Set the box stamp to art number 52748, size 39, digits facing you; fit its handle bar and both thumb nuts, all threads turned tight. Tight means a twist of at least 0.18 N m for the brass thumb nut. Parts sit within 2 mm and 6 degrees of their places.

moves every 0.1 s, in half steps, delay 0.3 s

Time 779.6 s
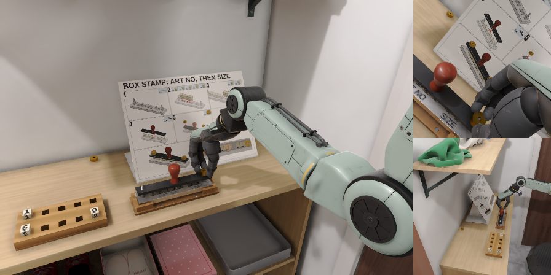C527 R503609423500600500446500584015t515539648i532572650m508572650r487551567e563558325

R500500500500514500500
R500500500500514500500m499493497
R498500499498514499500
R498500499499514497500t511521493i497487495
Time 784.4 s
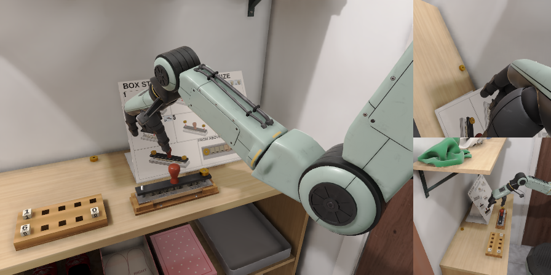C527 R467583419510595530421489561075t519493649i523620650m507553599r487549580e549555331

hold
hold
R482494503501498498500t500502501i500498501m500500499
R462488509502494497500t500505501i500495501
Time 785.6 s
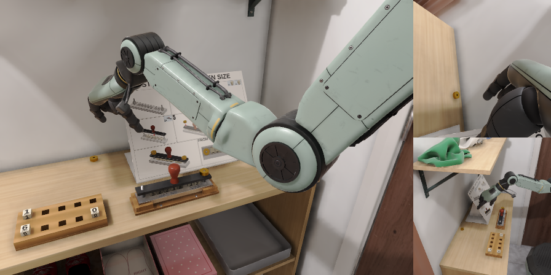C527 R440575431506587549403494522059t519502650i519607650m508552590r487549580e529543348

R437480553505486499500t500510500i500489500
R449482549t500511500i500489500
R460486546t500510500i500494500
R467490543t500510500i500495500
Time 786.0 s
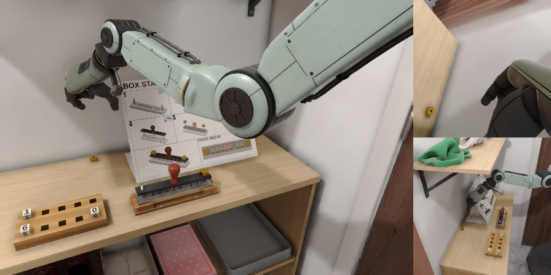C527 R423570445499581558400501497046t519509649i519594650m508552590r487549580e516528361

R474494535t500511500
R484496526t500500499i500496500
Rt501507499i502489498m500500498r500500498
R501500503t500501500i500499500m500500501r500499500
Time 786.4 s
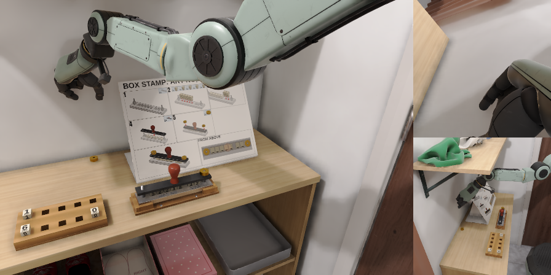C527 R414567454497581559400501495029t519521649i520585650m508552589r487549580e508514369

Rt500504500i500502500m500500501r500500501
Rt500502501r500500501
Rt500502500
R500506500e500506500
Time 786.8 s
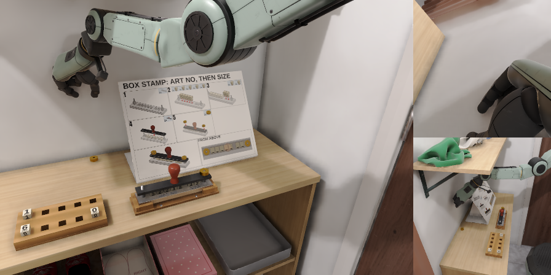C527 R412567457497581559400500495021t520526648i521580650m508552589r487548579e507511370

R500518500e500518500
R500530500e500530500
R500538500e500538500
R500546500e499538502
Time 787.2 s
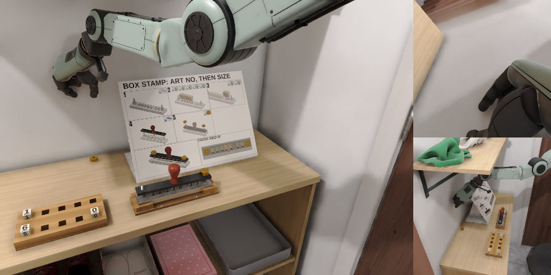C527 R412569457497581559400500495020t520528649i520583650m508552590r487548580e507513370

R500550500e499538502
R500546500e499540502
R500540500e500542500
R502538501e500542500
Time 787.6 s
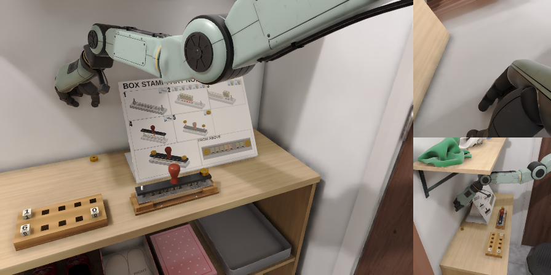C527 R412578457497581559400500495020t520528649i520583650m508552590r487548580e507521371

R502540501e500540500
R500538500e500540500
R500538500e500540500
R500538500e500540500
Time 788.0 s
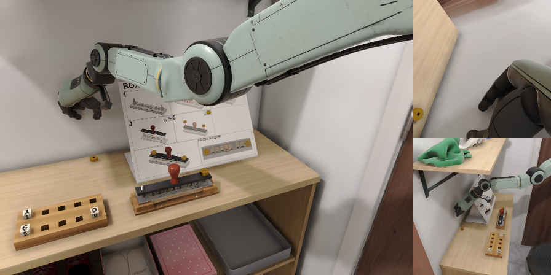C527 R412587457497581559400500495020t520528649i520583650m508552590r487548580e507530371

R500538500e500540500
R500538500e500540500
R500540500e500540500
R500538500e500540500
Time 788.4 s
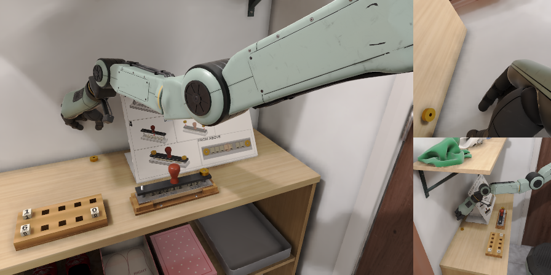C527 R412596457497581559400500495020t520528649i520583650m508552590r487548580e507539371

R500538500e500540500
R501538498e500540500
R501538498e500538500
R500536500e500536500
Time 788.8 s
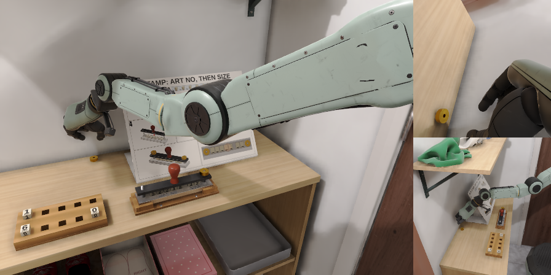C527 R412605457497581559400500495020t520528649i520583650m508552590r487548580e507548371

R500534500e500538500
R500526500e500540500
R500516500e500530500
hold
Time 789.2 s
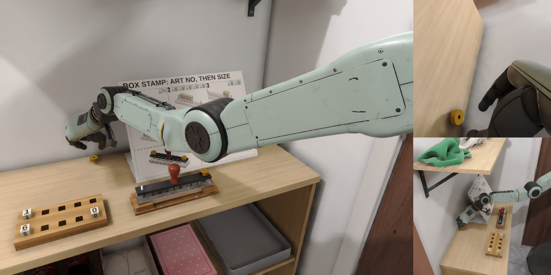C527 R412614457497581559400500495020t520528649i520583650m508552590r487548580e507557371

hold
R500514500i500499500
R500528500t500504500i500496500
R498526499t500505500i500495500
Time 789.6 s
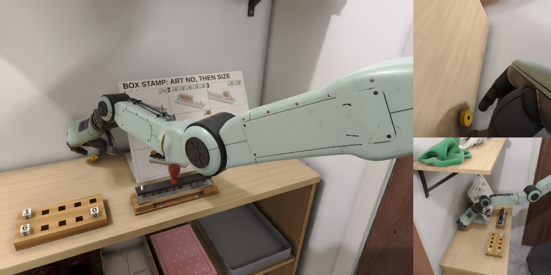C527 R412616457497581559400500495020t520528649i520583650m508552590r487548580e507560370

R498516499i500495500
Rt500504500i501495500
Rt500504500i501495500
Ri501495500
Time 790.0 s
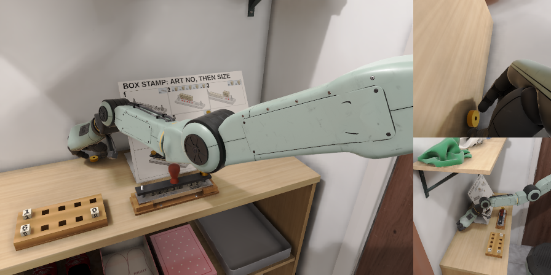C527 R412620457497581559400500495015t520532649i520580650m508552590r487548580e506559371

Rt500501499i500497499
Rt500507498i501492497m500500497r500500498
Rt501513497i502487496m500499496r500500496
Rt501515496i502486496
